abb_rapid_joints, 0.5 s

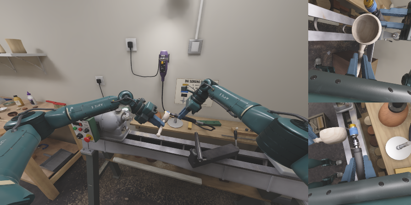R joints 92 -2 -80 27 -70 82 -62, 626 40 194, -2 52 -85, 100 2 -1, 20. L joints 81 55 -77 100 -65 55 37, 509 123 199, 19 -74 -65, -8 -67 74, 11. Torso joints 502. Base. Head 18 26. Camera 117 29 512, 86 28 -43, 31 -95 0
T_ROB_R: MoveAbsJ [92.0,-2.4,-79.7,26.9,-70.3,81.8,-62.2], vmax, fine, tool0;
T_ROB_R: g_MoveTo 20.4;
T_ROB_L: MoveAbsJ [81.3,55.0,-77.2,100.3,-65.2,54.8,37.0], vmax, fine, tool0;
T_ROB_L: g_MoveTo 11.1;
Set_torso [501.9];
Set_base [0.0,0.0,0.0];
Set_head [18.2,25.7];

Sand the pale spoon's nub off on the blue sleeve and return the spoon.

T_ROB_R: g_MoveTo 0.0;
T_ROB_L: MoveAbsJ [76.9,57.5,-76.9,104.9,-71.4,44.8,29.6], vmax, fine, tool0;
T_ROB_L: g_MoveTo 0.0;
Set_base [0.1,-0.1,0.0];
